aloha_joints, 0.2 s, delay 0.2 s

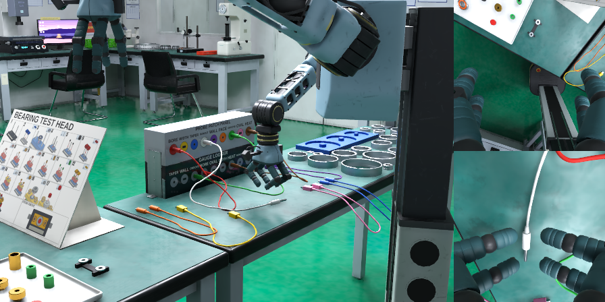R joints 30 80 -77 130 50 -63 97, 267 -286 49, -1 0 -100, 79 -62 -1, 21, tips 19 -19 109, 19 18 109, -19 18 109, -19 -19 109. L joints 125 38 -111 79 -64 97 -53, 522 227 442, 0 0 -100, 0 -100 0, 112, tips 19 66 131, 19 -66 131, -19 -66 131, -19 66 131. Torso joints 779. Base. Camera 69 1251 538, 19 -95 -24, -98 -20 0
[2.190, 0.672, -1.944, 1.373, -1.113, 1.699, -0.930, 1.00, 0.019, 0.066, 0.131, 0.019, -0.066, 0.131, -0.019, -0.066, 0.131, -0.019, 0.066, 0.131, 0.520, 1.390, -1.343, 2.268, 0.871, -1.107, 1.692, 0.18, 0.019, -0.019, 0.109, 0.019, 0.018, 0.109, -0.019, 0.018, 0.109, -0.019, -0.019, 0.109, 0.779, 0.000, 0.000, 0.000]

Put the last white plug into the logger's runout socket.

[2.190, 0.672, -1.944, 1.373, -1.114, 1.699, -0.930, 1.00, 0.019, 0.066, 0.131, 0.019, -0.066, 0.131, -0.019, -0.066, 0.131, -0.019, 0.066, 0.131, 0.505, 1.377, -1.351, 2.249, 0.849, -1.087, 1.721, 0.19, 0.019, -0.019, 0.109, 0.019, 0.018, 0.109, -0.019, 0.019, 0.109, -0.019, -0.019, 0.109, 0.779, 0.000, 0.000, 0.000]
